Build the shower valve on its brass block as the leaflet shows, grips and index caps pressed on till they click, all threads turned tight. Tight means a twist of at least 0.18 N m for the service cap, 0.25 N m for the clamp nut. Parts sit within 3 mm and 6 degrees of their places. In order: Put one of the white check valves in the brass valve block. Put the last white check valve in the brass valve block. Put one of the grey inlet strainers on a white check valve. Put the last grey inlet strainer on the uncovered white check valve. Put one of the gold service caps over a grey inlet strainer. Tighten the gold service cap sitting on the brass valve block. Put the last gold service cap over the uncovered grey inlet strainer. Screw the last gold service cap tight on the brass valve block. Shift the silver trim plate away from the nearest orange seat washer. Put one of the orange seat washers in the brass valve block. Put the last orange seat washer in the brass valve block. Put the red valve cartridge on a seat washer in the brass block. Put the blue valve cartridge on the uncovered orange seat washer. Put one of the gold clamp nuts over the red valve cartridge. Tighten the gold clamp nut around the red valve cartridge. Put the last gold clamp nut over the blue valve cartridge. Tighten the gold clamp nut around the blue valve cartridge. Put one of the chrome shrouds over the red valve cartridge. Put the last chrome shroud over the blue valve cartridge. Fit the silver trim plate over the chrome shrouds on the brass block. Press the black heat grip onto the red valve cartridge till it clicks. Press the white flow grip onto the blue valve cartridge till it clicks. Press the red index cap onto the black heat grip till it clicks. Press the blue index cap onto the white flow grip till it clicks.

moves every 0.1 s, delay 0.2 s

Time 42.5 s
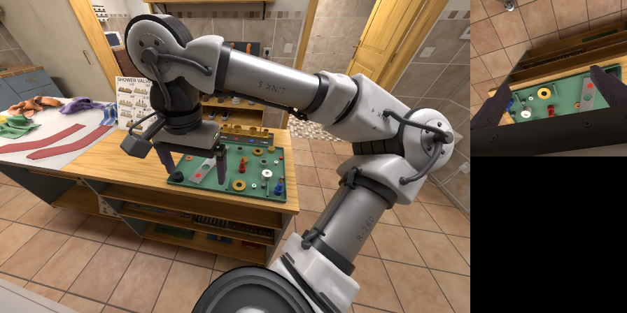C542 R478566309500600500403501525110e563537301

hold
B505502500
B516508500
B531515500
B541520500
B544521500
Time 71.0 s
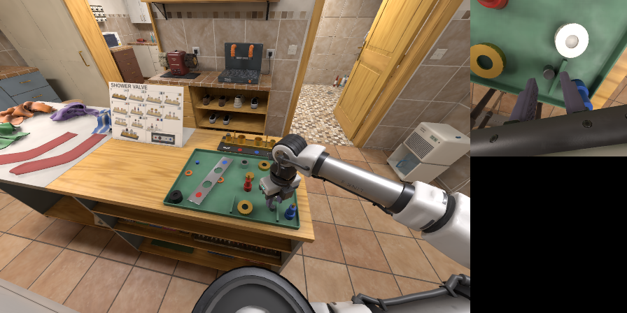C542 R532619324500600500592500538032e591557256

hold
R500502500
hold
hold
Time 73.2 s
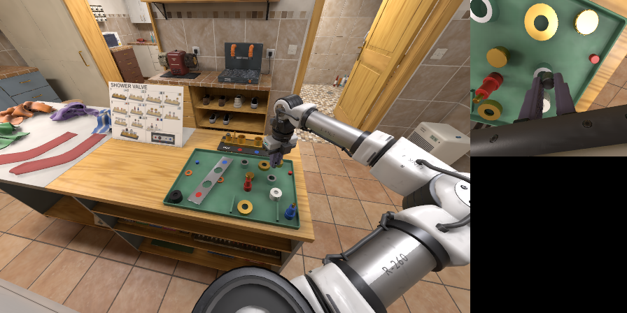C542 R539608364499600499592501538016e583554283

R510495564502500499500
R510497559
R509500551
R507505541
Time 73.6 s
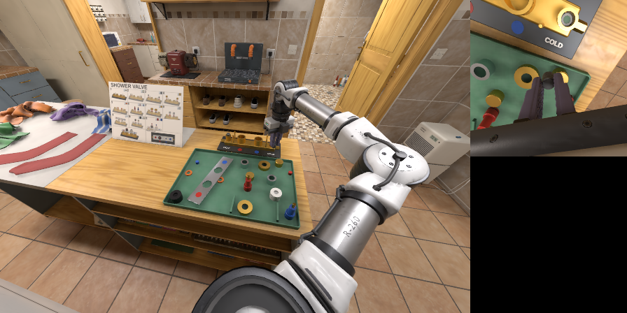C542 R543605391499600499592501538016e571555303

R505508529
R503510516
R502508507
R501505502
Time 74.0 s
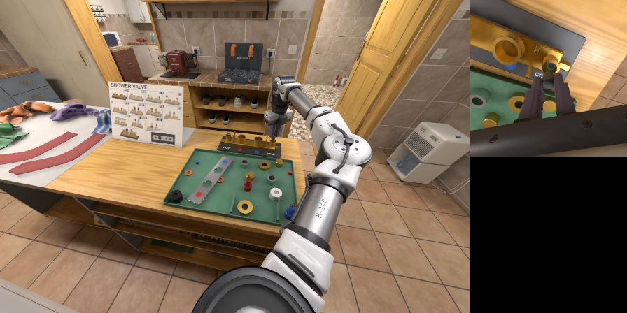C542 R545607406499600500592501538016e559559317

hold
hold
hold
R500502500
R500504500
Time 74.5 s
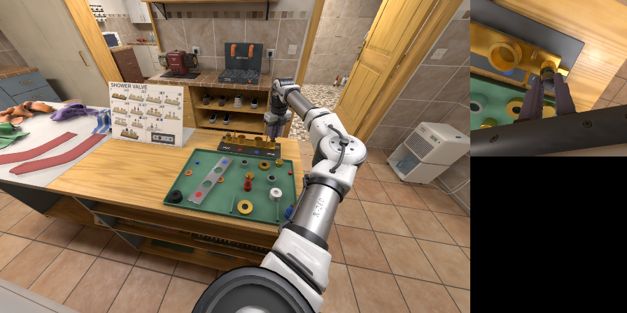C542 R546609407500600500592500538016e557560318

R501506500
R501506500
R500505500
R500505500
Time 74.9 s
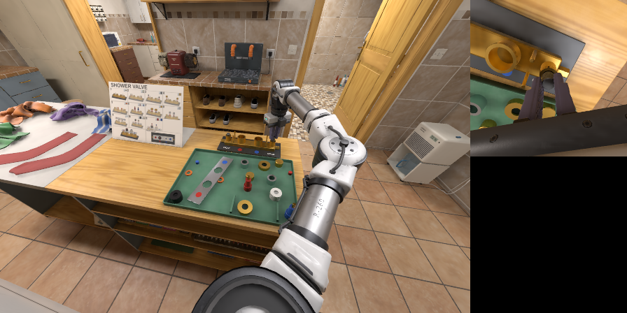C542 R546611407500600500592500538016e558561318

R500505500
R500504500
hold
R500501500
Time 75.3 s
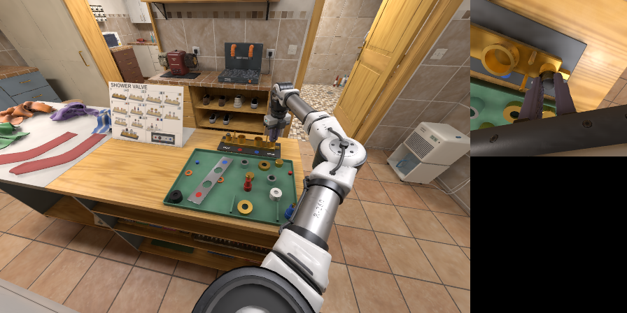C542 R546613407500600500592500538016e558562318

hold
hold
R500500500500500500510
hold
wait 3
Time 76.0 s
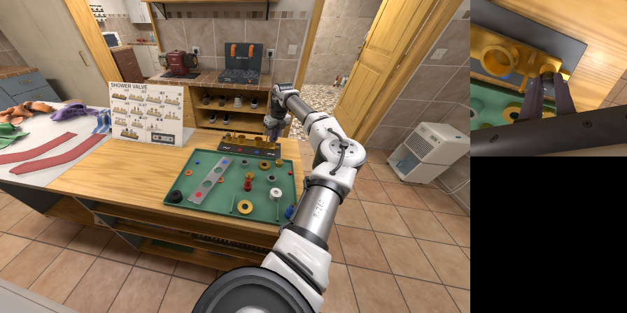C542 R546614407500600500592500538018e558562318

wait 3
R500490498500507500500
R501482493500515500500
R503485480500518500500
R505495466500518500500
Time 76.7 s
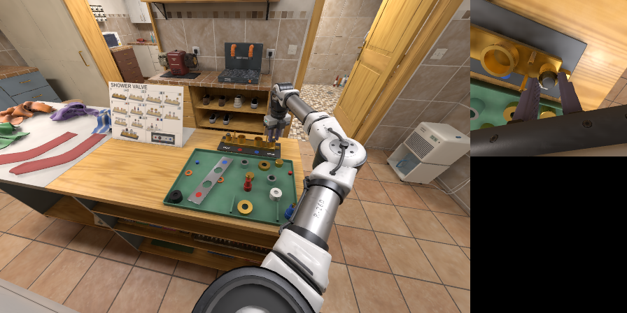C542 R546612407500600500594500535026e558561317

R507506457500518500500
R507513454500518501500
R506516459500518501500
R505515467499518501500
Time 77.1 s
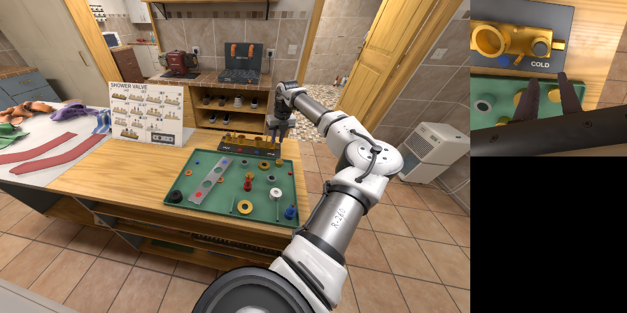C542 R548609395501600501600499509026e569557307

R503514479499518501500
R501512488499517501500
R500507495500510500500
R500502498500504500500
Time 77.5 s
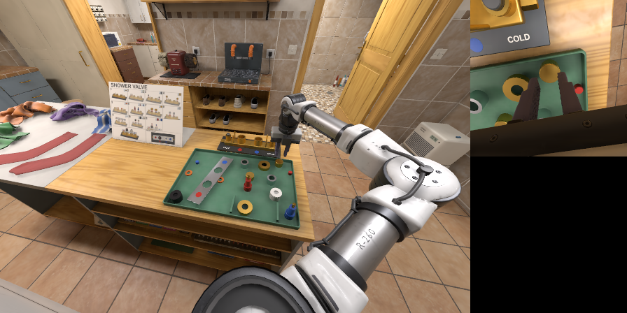C542 R550615381500600500598500482026e578557295

R501500500
hold
R500501500500499500523
hold
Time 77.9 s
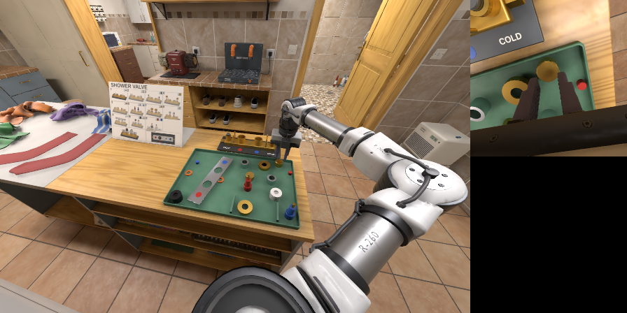C542 R550617379500600500596500473026e578557294

R500500500500500500500
hold
hold
hold
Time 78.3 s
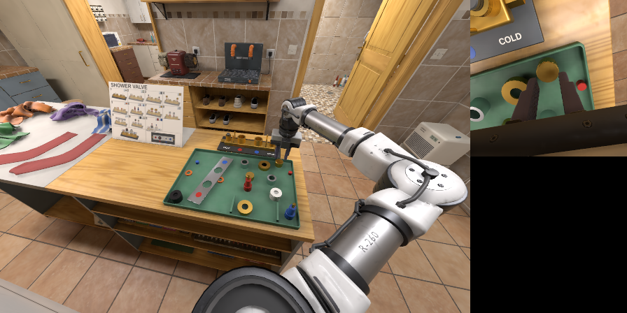C542 R550617379500600500596500473036e578558294

R500501500
R500510501
R500519502
R500521502
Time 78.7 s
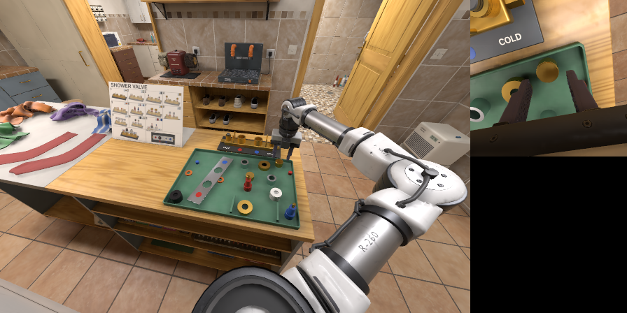C542 R550618380500600500596500473049e578558294

R500516501
R500508500
R500502500
hold
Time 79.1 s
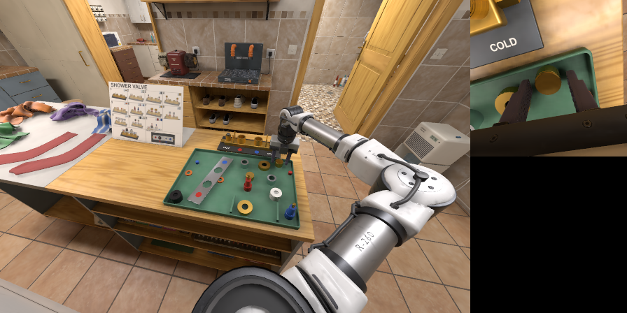C542 R550625380500600500596500473049e579561295

hold
R500500500500500500460
R500500500500500500460
R500500500500500500460
hold
R500500500500500500460
hold
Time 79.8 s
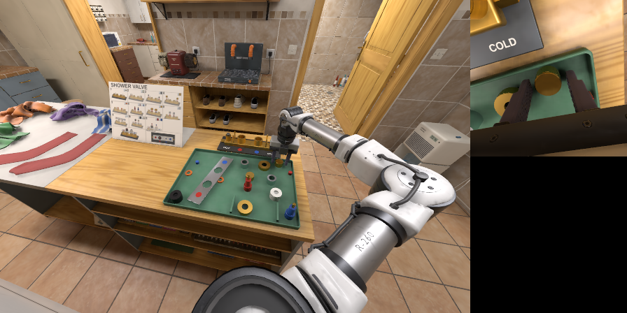C542 R550625380500600500596500473041e579561294

R500494500500495500500
R499483500500488500500
R493472504500479500500
R483466511500470500500
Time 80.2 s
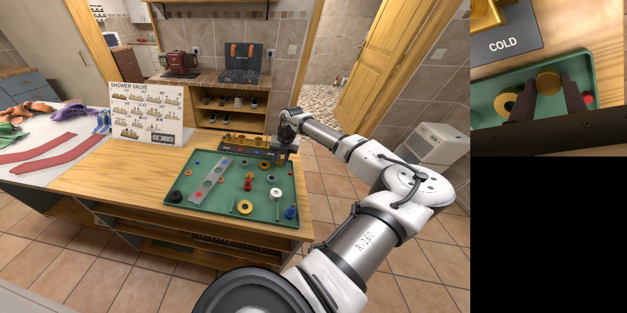C542 R550625380500600500597500476034e579561294

R469468521499463499500
R457473529500457499500
R448480535500454499500
R445485537500453500500
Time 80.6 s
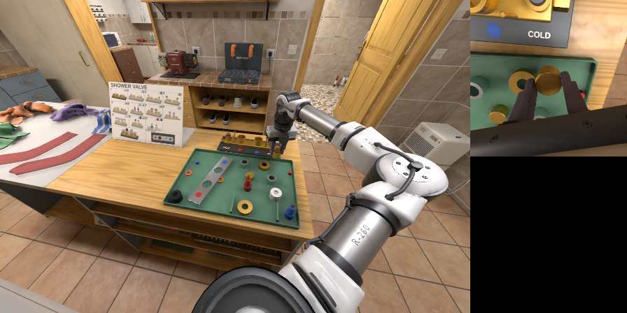C542 R543612385500600500599500516034e574557300

R443489537500452500500
R443492537500452499500
R444494537501453499500
R446496536501453500500
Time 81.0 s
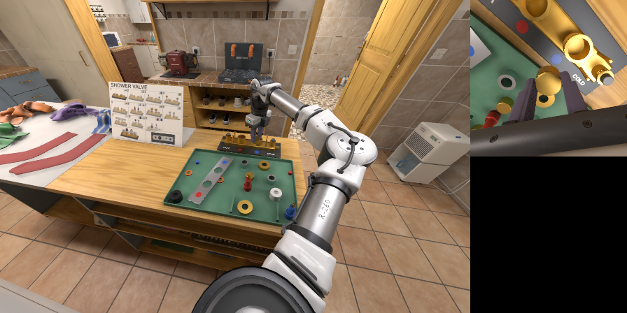C542 R520605400500600499566501575034e556557318

R453500532501456500500
R461505526501462499500
R474511518501470499500
R488515510501478499500
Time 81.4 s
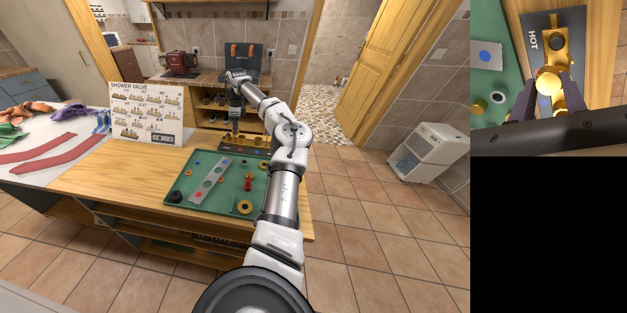C542 R498604415499600499504501600034e531559332

R498514504500486500500
R500508501
hold
hold
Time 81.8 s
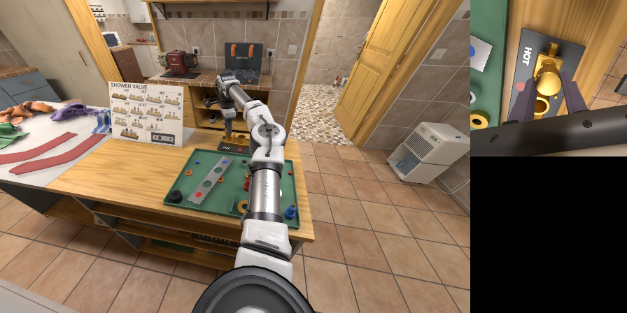C542 R491609420500600500470500595034e521562335

R500500500
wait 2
R500501500
R500502500500497500500
R500503500500484500500
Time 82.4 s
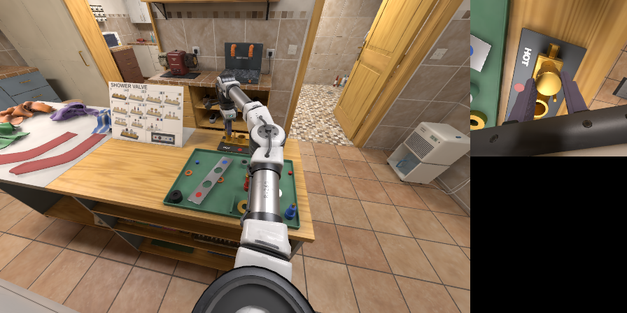C542 R491610420500600500469500595034e520563335

R500503501500470499500
R500503500500458499500
R499502499500451499500
R500500499500448500500
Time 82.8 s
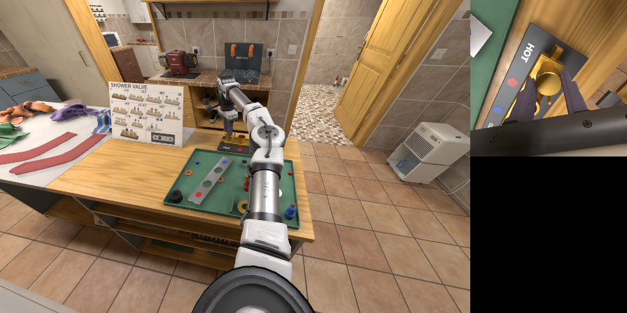C542 R491611420500600500442500581034e521564335

R500499499500447500500
R501500500499447499500
R501500501500450499500
R500500501500468500500
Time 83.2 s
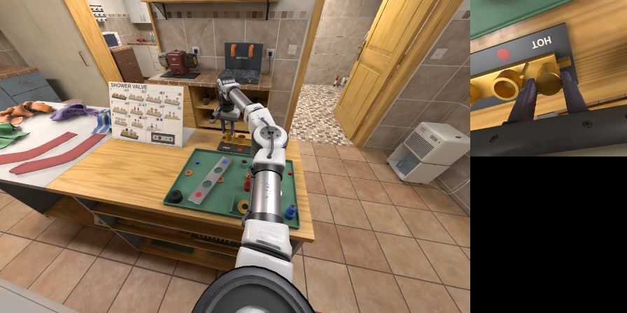C542 R491612419500600500402500519034e522564335

R500500500
hold
R500500500500500499500
hold
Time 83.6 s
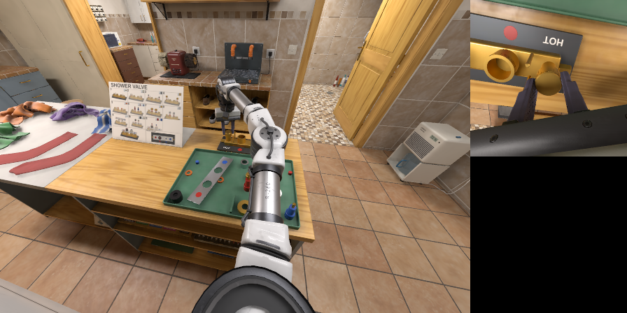C542 R491612420499600500402499481034e521564335

hold
R500501500
R500503500500504500500
R500503500500523501500
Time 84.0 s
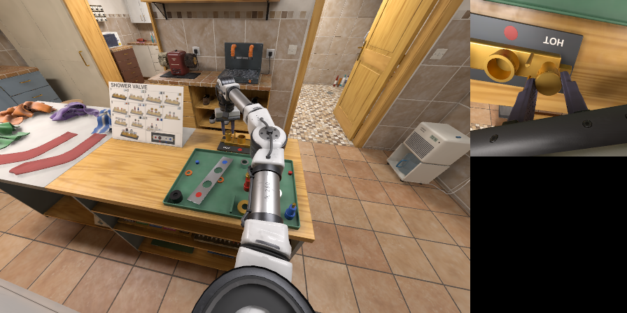C542 R491612420500600500402500481034e521564335

R500502500500544501500
R500502500500555501500
R500502500501557501500
R500502500501557501500
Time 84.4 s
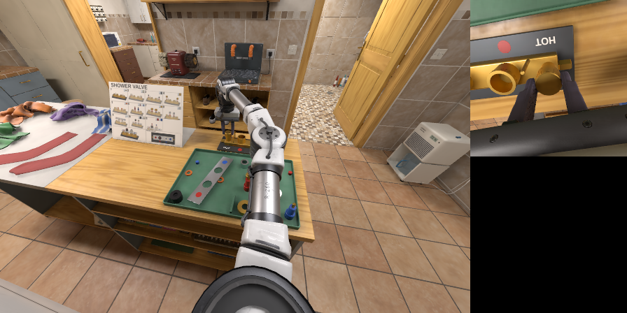C542 R491612420500600500403500523034e521565336

R500502500501557502500
R500502500500558502500
R500502500501558502500
R500502500501557501500
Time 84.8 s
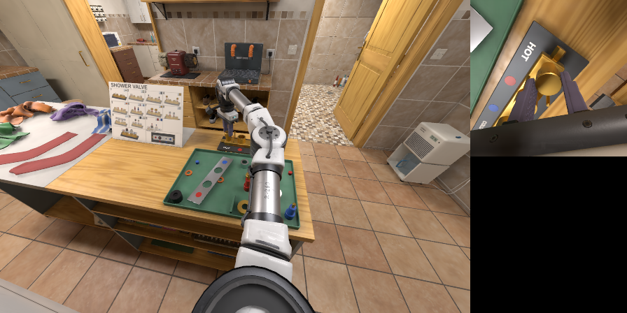C542 R491612420500600500451500587034e521564335

R500502500501557501500
R500502500501558501500
R500502500501558501500
R500501500501557501500
